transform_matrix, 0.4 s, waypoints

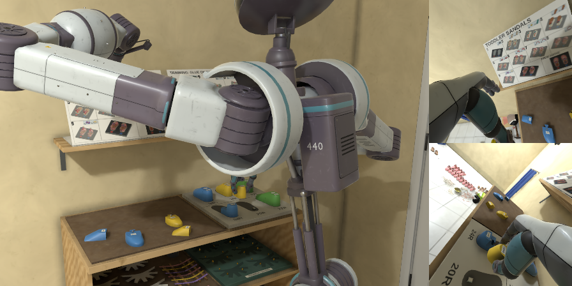R 495 -468 115, 17 -7 -98, 48 88 2, 20, tips 21 29 153, 23 84 154, 9 55 79. L 649 67 519, 0 0 -100, -100 0 0, 119, tips 22 14 152, 30 -130 154, 6 -130 154. Camera -485 877 688, 63 -75 -22, -77 -64 0
right matrix: -0.860 0.480 0.172 0.495 0.475 0.877 -0.074 -0.468 -0.186 0.018 -0.982 0.115; gripper: 0.020; thumb: 0.021 0.029 0.153; index: 0.023 0.084 0.154; middle: 0.009 0.055 0.079
left matrix: 0.000 -1.000 -0.001 0.649 -1.000 0.000 -0.002 0.067 0.002 0.001 -1.000 0.519; gripper: 0.119; thumb: 0.022 0.014 0.152; index: 0.030 -0.130 0.154; middle: 0.006 -0.130 0.154

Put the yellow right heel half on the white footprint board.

right matrix: -0.921 0.350 0.168 0.462 0.347 0.937 -0.051 -0.514 -0.175 0.011 -0.984 0.083; gripper: 0.005; thumb: 0.025 0.053 0.147; index: 0.027 0.061 0.147; middle: 0.009 0.056 0.078
left matrix: 0.000 -1.000 0.000 0.648 -1.000 0.000 0.000 0.067 0.000 0.000 -1.000 0.520
